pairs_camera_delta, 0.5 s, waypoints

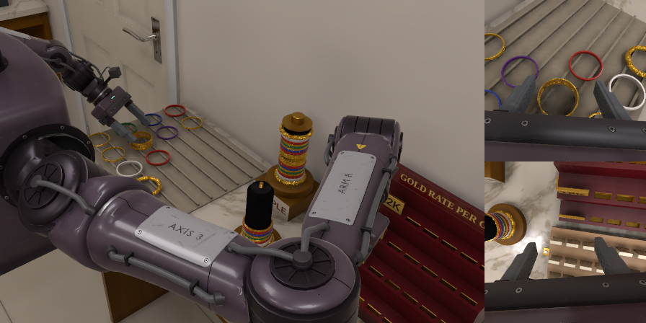R 174 148 854, -2 60 80, 78 52 -36, 78. L -281 -87 1295, 71 66 24, -27 57 -77, 80. Base. Camera 797, 5 -79 -61

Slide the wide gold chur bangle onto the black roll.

L: position x=-10 y=-5 z=+11 rotation rx=+0.4 ry=-0.6 rz=+0.0 | base forward=+0 left=+0 turn_left=+0.0
